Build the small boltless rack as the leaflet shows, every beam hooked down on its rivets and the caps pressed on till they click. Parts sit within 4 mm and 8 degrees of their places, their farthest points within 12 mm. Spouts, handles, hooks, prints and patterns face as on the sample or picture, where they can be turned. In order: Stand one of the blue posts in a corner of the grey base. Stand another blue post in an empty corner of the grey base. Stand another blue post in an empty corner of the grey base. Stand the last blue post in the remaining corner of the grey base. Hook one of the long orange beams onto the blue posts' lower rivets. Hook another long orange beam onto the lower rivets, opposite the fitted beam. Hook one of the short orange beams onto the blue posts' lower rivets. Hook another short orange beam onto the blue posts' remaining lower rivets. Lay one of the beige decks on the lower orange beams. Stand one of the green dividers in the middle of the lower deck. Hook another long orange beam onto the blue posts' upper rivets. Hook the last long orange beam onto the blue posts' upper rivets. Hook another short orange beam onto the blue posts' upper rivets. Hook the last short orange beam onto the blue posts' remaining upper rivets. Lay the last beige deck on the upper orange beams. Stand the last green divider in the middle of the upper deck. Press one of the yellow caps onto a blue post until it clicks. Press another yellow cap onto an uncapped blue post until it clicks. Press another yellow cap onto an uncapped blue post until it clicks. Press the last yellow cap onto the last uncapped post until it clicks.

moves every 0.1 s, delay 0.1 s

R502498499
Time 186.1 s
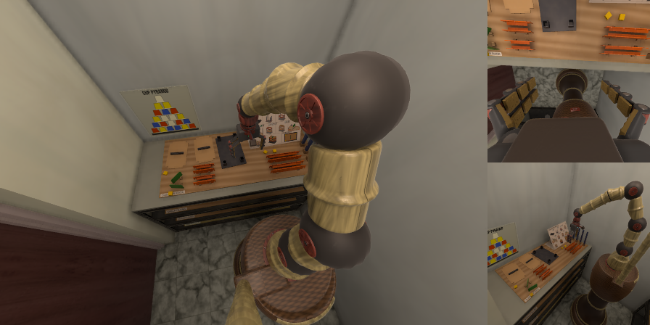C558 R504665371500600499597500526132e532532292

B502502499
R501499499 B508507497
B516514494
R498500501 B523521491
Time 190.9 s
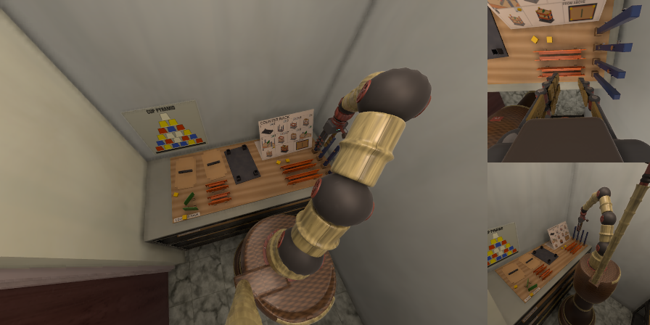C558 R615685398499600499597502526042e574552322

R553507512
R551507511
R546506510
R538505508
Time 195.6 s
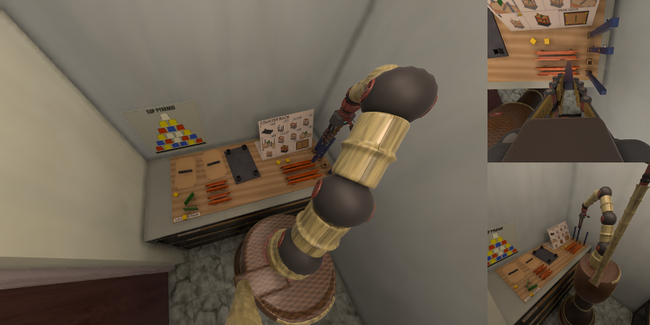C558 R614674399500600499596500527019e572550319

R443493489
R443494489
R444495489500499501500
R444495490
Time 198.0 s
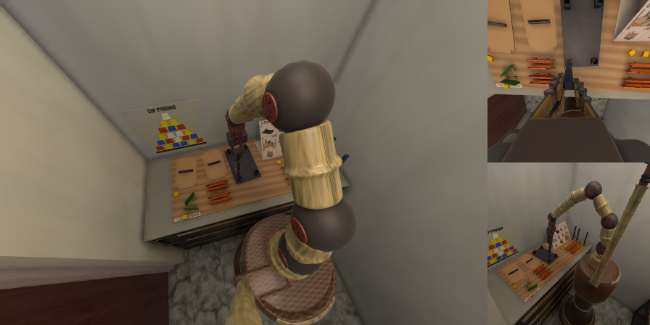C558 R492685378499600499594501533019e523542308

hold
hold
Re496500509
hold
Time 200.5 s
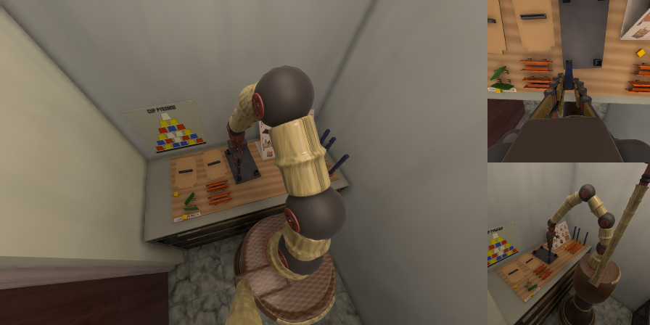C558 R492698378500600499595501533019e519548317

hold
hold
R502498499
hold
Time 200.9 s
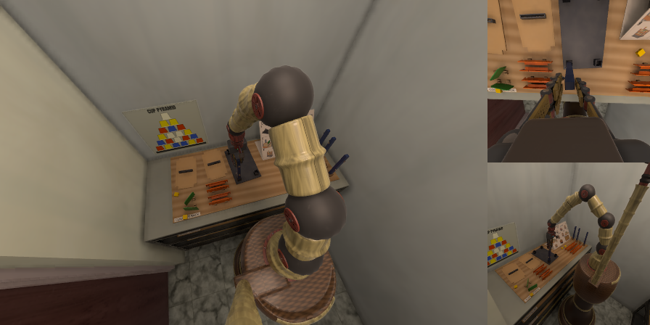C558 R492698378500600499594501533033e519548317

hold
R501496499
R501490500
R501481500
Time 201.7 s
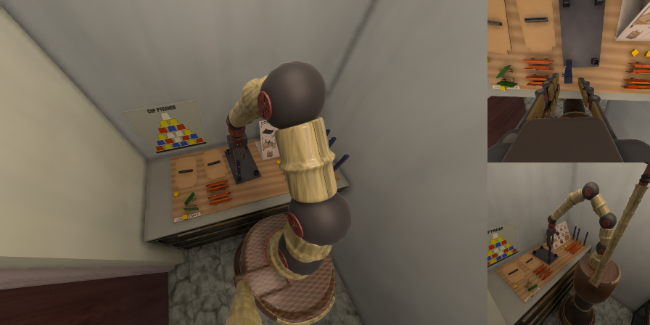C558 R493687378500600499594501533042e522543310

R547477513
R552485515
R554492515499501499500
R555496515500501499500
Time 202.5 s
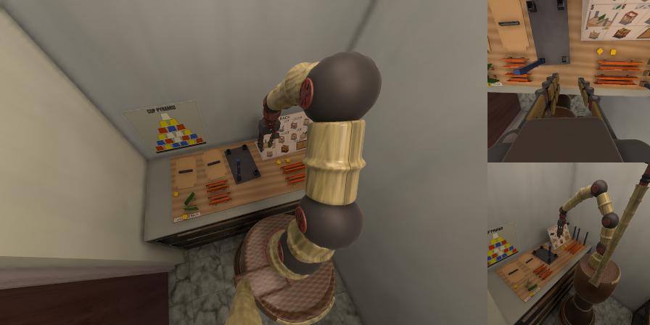C558 R532676390499600498595502532042e539540310

R555504515
R555505514
R554505515500501499500
R554506515
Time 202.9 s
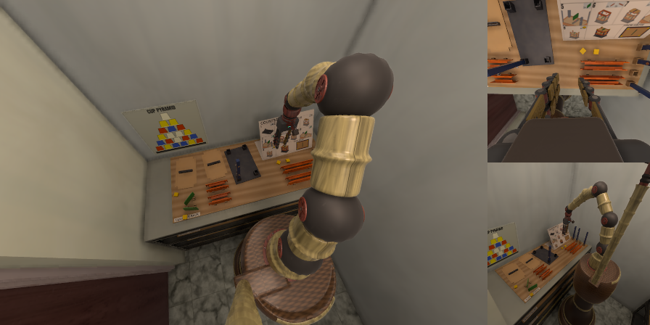C558 R554678396498600499595502531042e547543315

R554506515
R553506514501501499500
R553506514
R553506514
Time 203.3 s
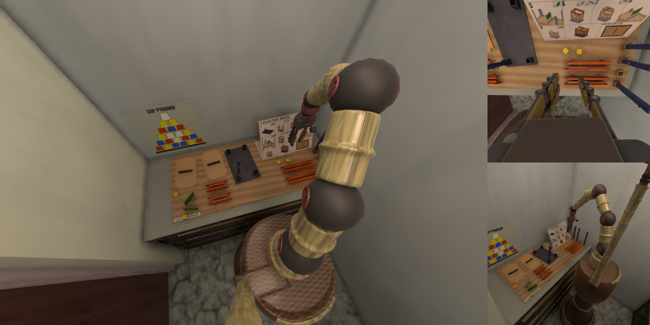C558 R576681403498600498596502529042e557548322

R552506514
R552506514501501499500
R552506514
R552505514501501498500
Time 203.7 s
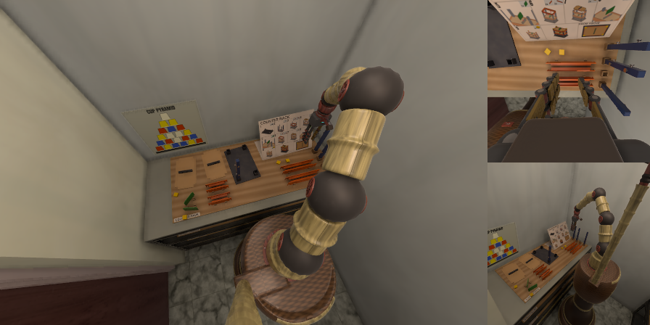C558 R601684410498600499596502528042e571558330

R552505514
R552505514500501499500
R552506514
R549506514501501499500
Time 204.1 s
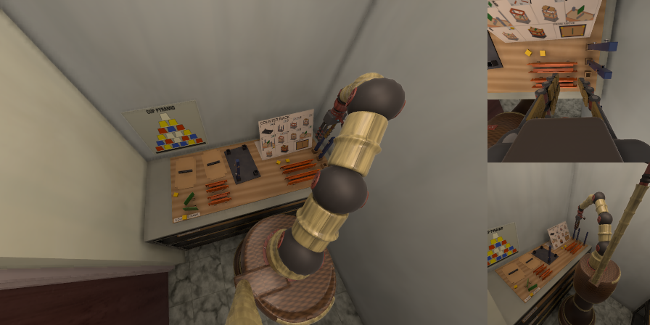C558 R623687417498600498596502527042e583569336

R543504512
R533502508501501499500
R522500505
R512499503
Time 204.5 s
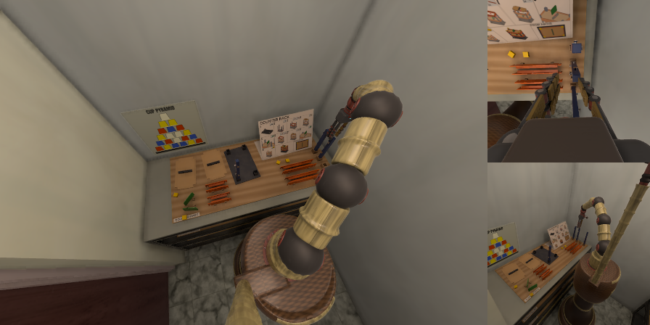C558 R639690421498600499596502526042e590578339

hold
R500499498
R499499498
hold
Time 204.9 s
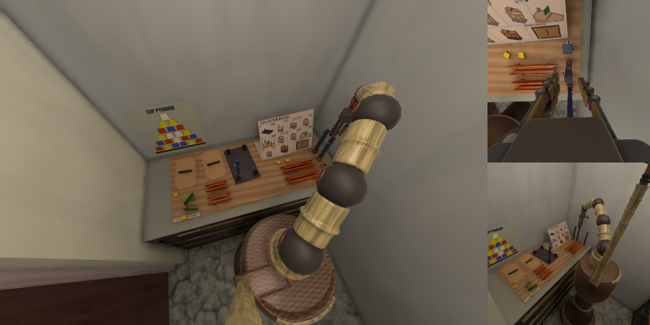C558 R642690422499600499597501526042e591579340

hold
hold
R499503499
R499509499
R499517498
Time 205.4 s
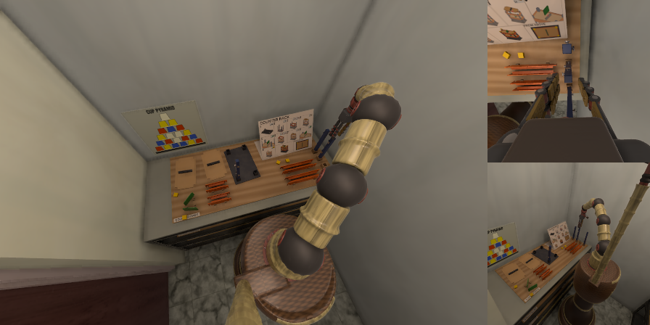C558 R642691422499600499597501526042e591580340

R499520498501500500460
R499517498501500500460
R499511498500500499460
R499504498500500499500
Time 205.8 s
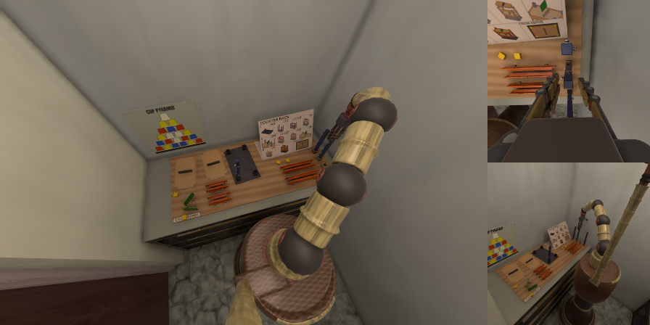C558 R642699422499600500597501526041e592583341

R499500499500500500464
R499498499
hold
hold
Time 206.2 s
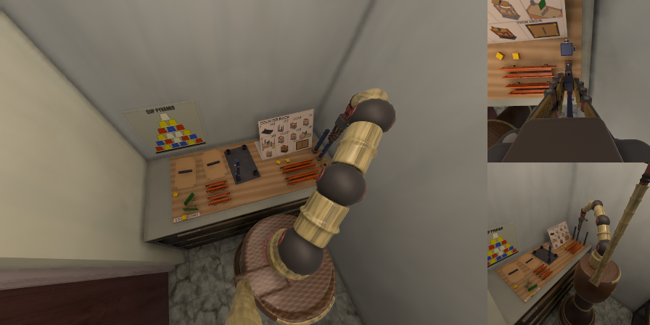C558 R642701422499600499597501526020e592584342

hold
hold
R499492498
R499484499
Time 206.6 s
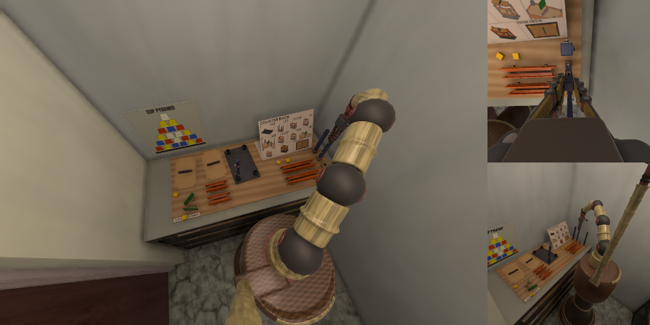C558 R642701422499600499597501526019e592584342

R499471499
R495462499
R482457500
R467459500
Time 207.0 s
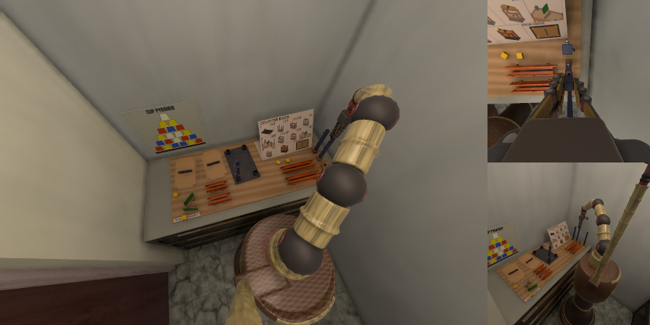C558 R641691422499600500597501526019e590579339

R454467501500499500500
R448474502
R445480501
R445484501
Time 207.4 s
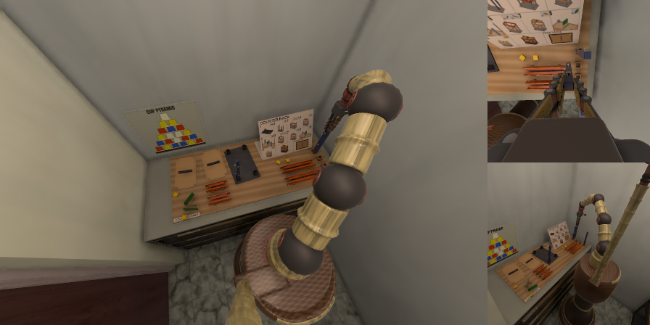C558 R622677424500600500596500527019e577565336

R445487500499499501500
R444488500
R443489500500499501500
R442490500
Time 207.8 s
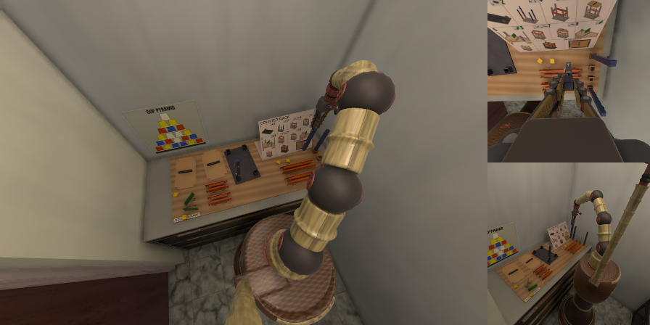C558 R602673424500600499596501528019e569560334

R443492500
R443492500500499500500
R443493501
R442494501500499501500
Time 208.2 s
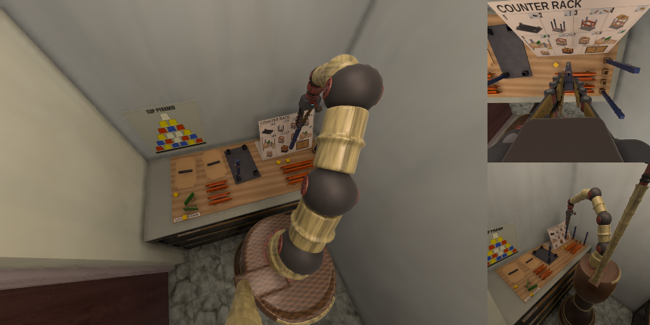C558 R576670425500600499596500529019e555554331

R443495501
R443495500500499501500
R443495500
R443496501500499501500
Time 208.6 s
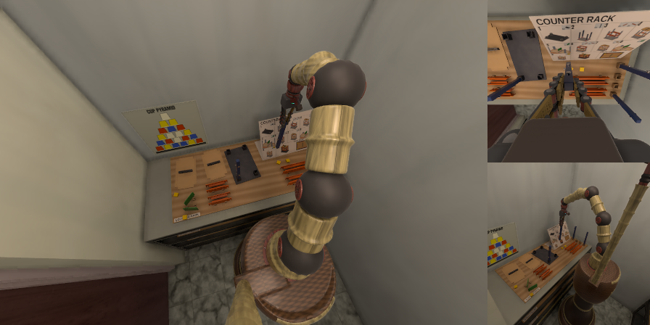C558 R552668426500600499595500530019e545553331

R443497502
R443498502
R443498502500499501500
R443499503
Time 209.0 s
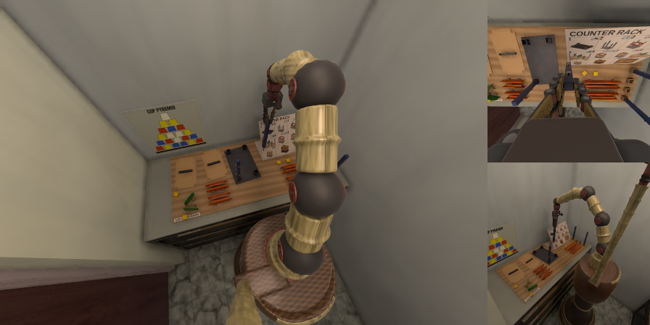C558 R529668427500600499595501531019e536554332

R443500503
R444501504
R444502505501499500500
R445505505
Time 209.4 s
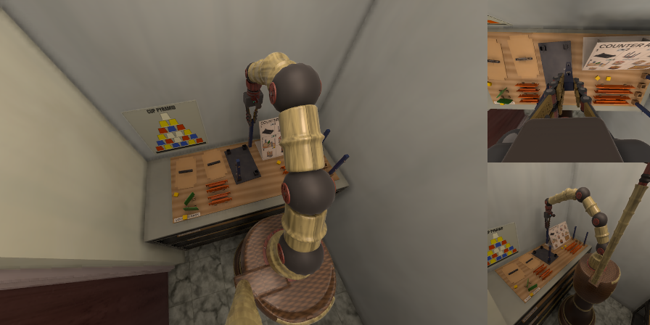C558 R508668429499600499595501531019e528557334

R446508506500499501500
R447511507
R451517508
R457522507501499501500
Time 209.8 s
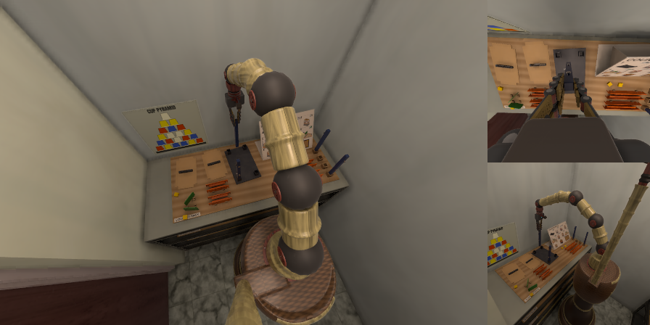C558 R485672432500600498595501533019e517564339

R471525505
R485524502
R497519500
R501513499
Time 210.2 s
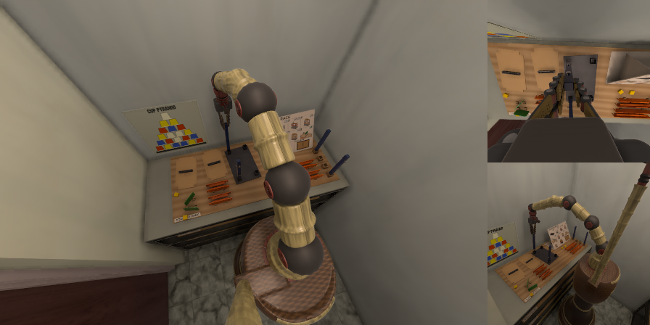C558 R471684434499600499594501533019e510574344

R502505499
hold
hold
hold
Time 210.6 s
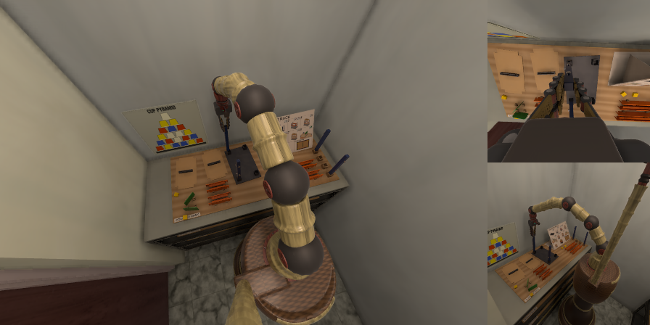C558 R471687434499600499594501533019e509575344

hold
hold
R503498499
R505498499
hold
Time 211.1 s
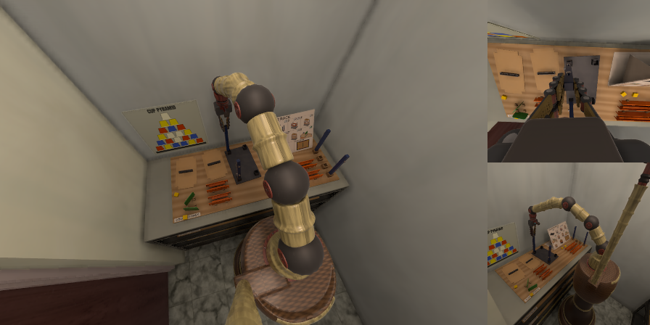C558 R471687434499600499594501533019e509575344

hold
hold
hold
hold
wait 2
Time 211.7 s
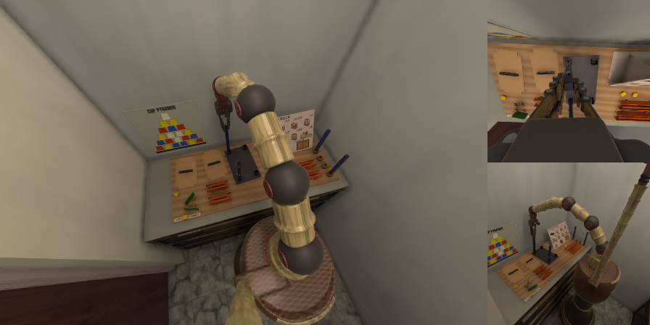C558 R472687434499600499594501533019e509575344

hold
R502502499
R501506499500500499500
R501509499
R501509499
R502513499
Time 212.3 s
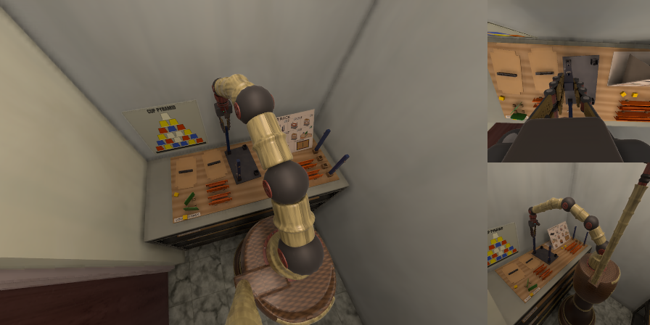C558 R472690434500600499594500533019e508576345

R502516498
R502516498
R501511499
R501505499
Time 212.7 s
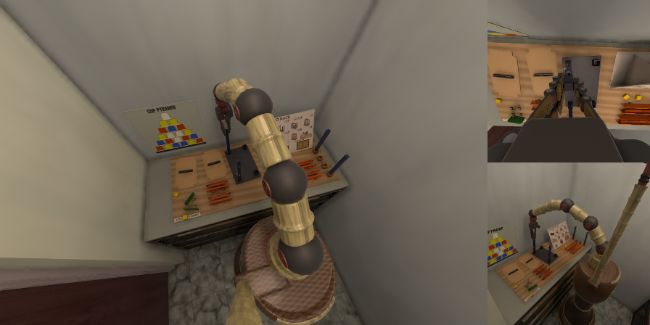C558 R472697434500600499594500533019e508580347

Re497504506
R502498498501500500500
hold
hold
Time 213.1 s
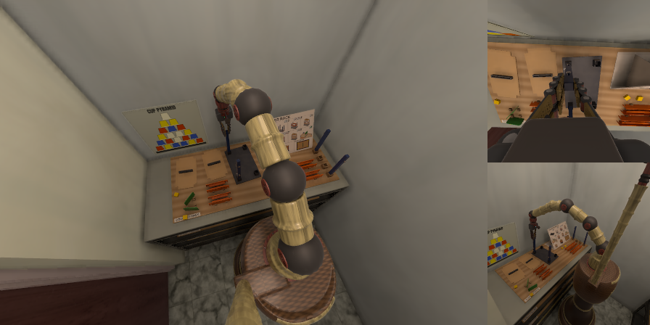C558 R472698434500600499594500533019e508579347

R501498500500500500523
hold
hold
hold
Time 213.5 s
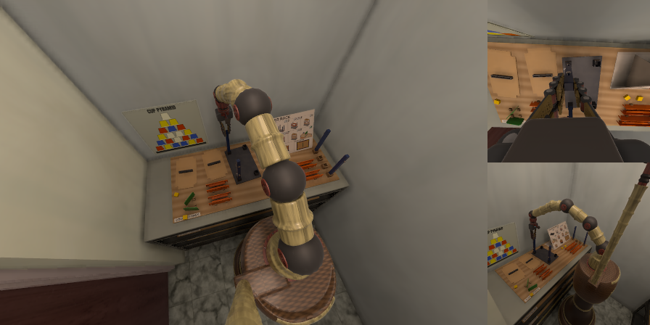C558 R472698434500600499594500533019e508579347

hold
hold
hold
hold
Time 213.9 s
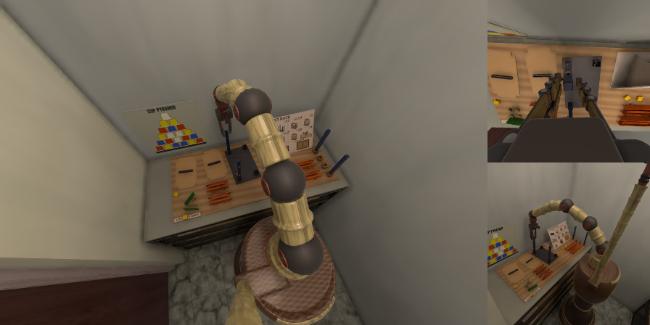C558 R472698434500600499594500533038e508579347

hold
R502493498
R502485498
R503473499
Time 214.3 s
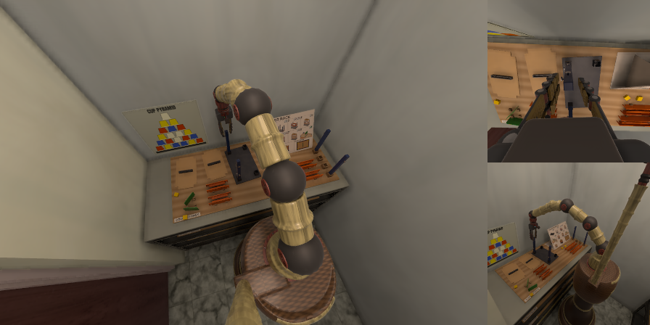C558 R472698434500600499594500533042e508579347

R506465499
R518463499
R532465500
R546473501
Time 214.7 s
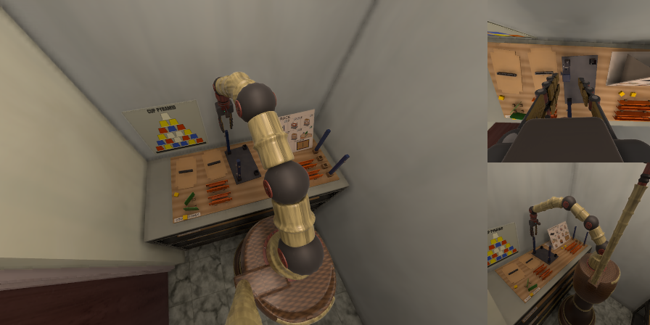C558 R477684434500600500594500533042e513570343

R552481501500501500500
R555489500
R555492501
R556496501499501500500
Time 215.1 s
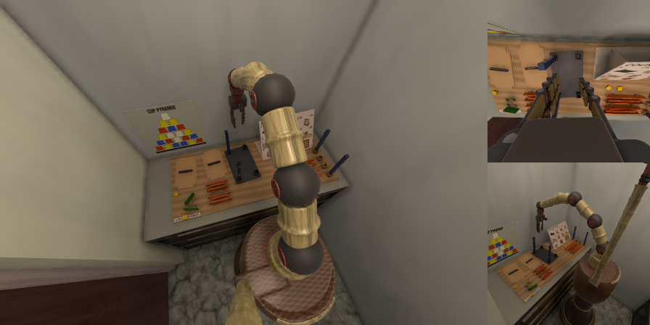C558 R494677435499600500595501533042e521565341

R556498500
R557500500
R557500500
R556501500500501499500
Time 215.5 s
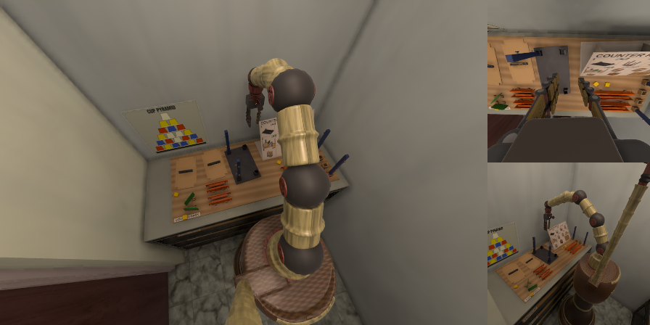C558 R517677435499600499595501532042e531562341

R555502500
R555503501
R555503501
R555504500501501499500
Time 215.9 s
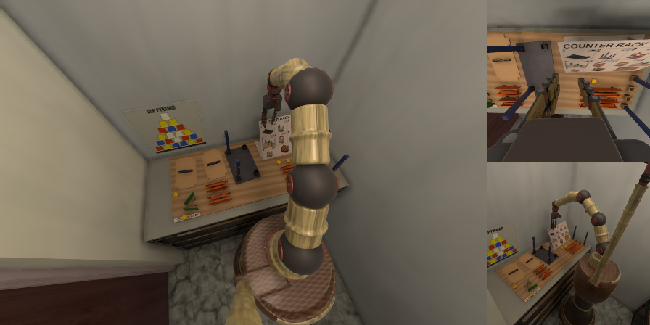C558 R543679436499600499595501531042e544563342

R555504500
R554505499
R554505500500501500500
R553505500
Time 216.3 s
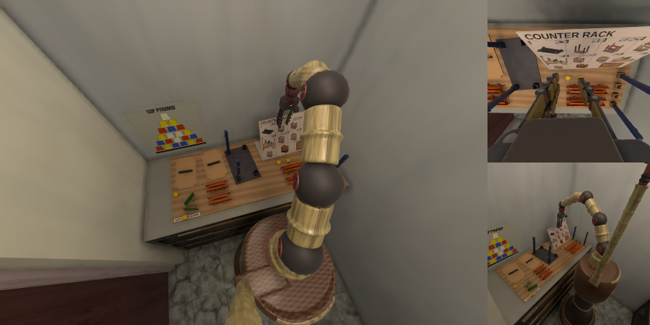C558 R563681437499600500595501530042e552565342

R554504500
R553504500
R553504500500501499500
R553504500
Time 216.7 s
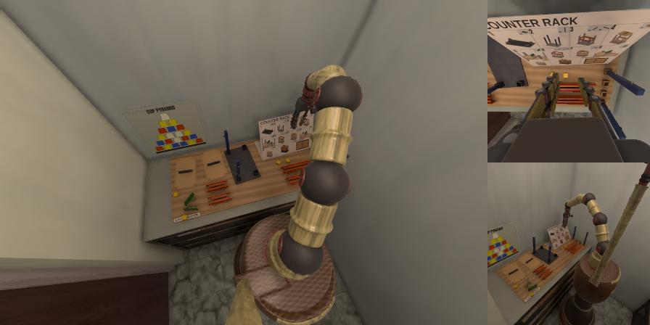C558 R585684437498600499596502529042e563570344

R554505500
R554505499
R554505499501501499500
R553504499
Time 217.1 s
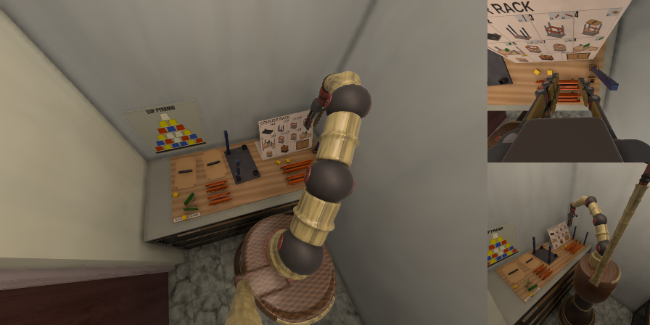C558 R608687438498600499596502529042e575577347

R552504499
R546503500500501499500
R539503500
R527502499
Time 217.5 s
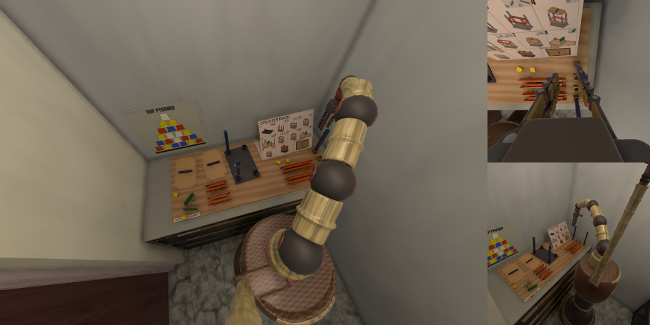C558 R629689439498600499596502527042e585587349

R517500498
R506499498
hold
R499498498
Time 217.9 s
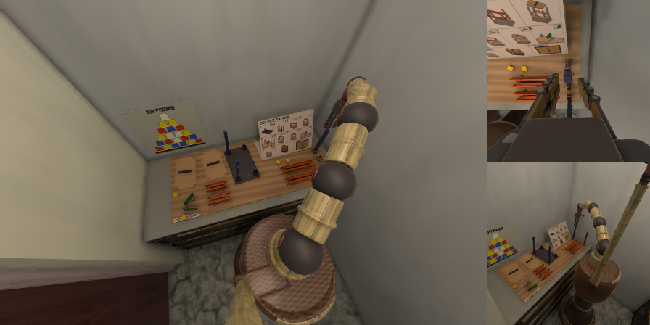C558 R638690439499600499596501527042e589593349

hold
hold
hold
hold
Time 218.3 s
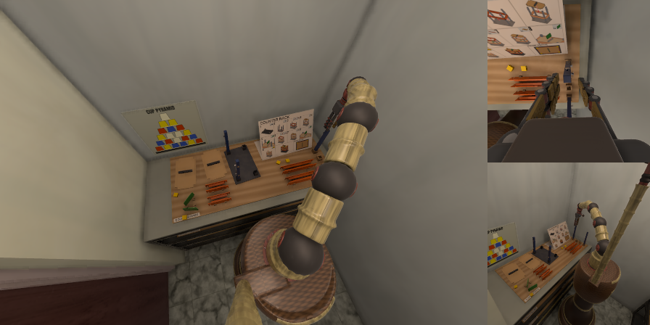C558 R638690439499600499596501527042e590593349

hold
R497497498
R496497498
R496498497
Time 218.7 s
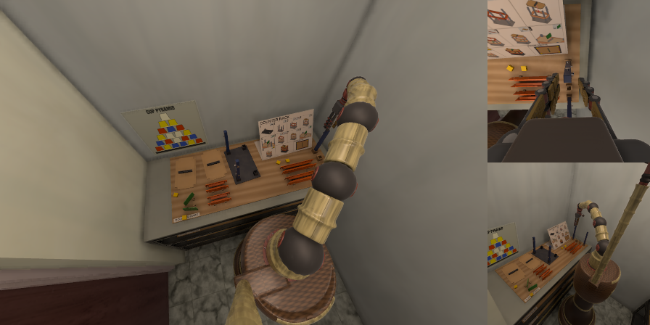C558 R638690439499600499596501527042e590592349

hold
hold
R499498499
R498502498
R498508498
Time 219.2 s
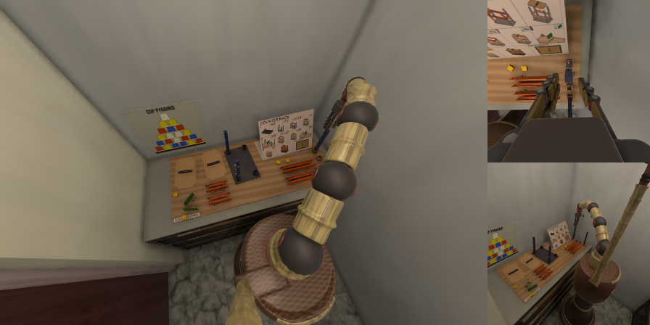C558 R637691439499600499596501527042e589592349

R498515498501501500500
R498520498500501500460
R499519497500500500460
R499513498500500500460
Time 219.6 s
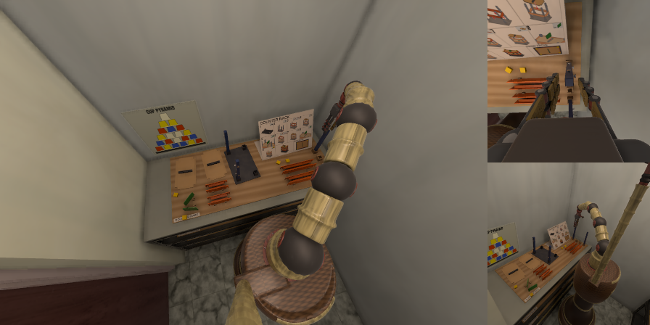C558 R637698439499600499597501526042e590596350

R499504498
R499499498501500499462
hold
R498497498500500500500
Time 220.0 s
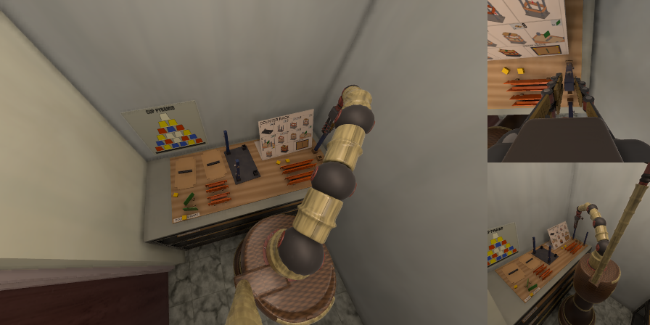C558 R637701439500600500596500526020e590595350

hold
hold
hold
hold
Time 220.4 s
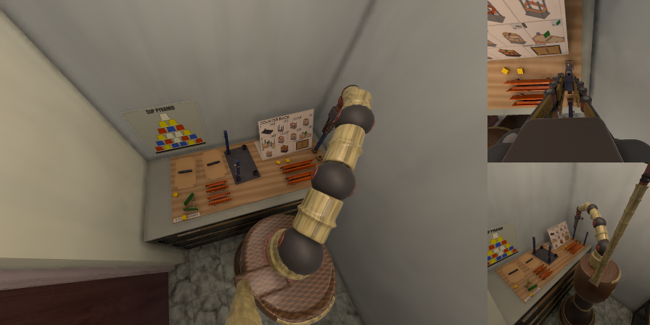C558 R637701439499600499597501526019e590596350

hold
hold
R499492498
R499485498
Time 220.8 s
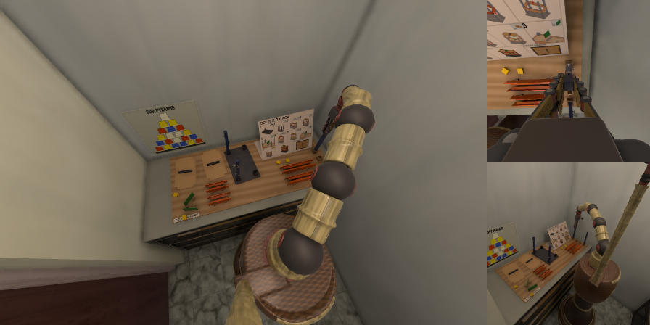C558 R637701439500600500597501526019e590596350

R498473498
R494465496
R482460493
R470461488
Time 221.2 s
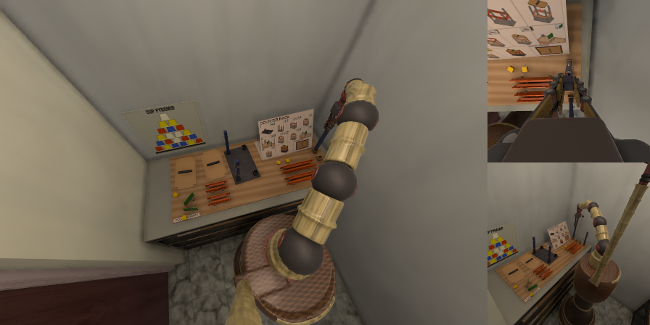C558 R634688437499600500597501526019e587587347

R459466485500499500500
R455471484
R452477485
R451480485499499501500
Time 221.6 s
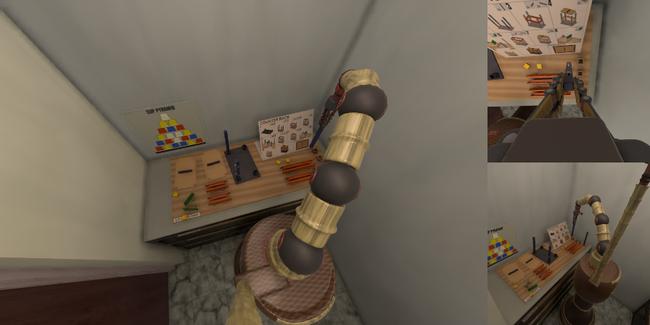C558 R617676432500600500596500527019e577570341

R450482486
R449483487
R448484488
R447484490499499500500
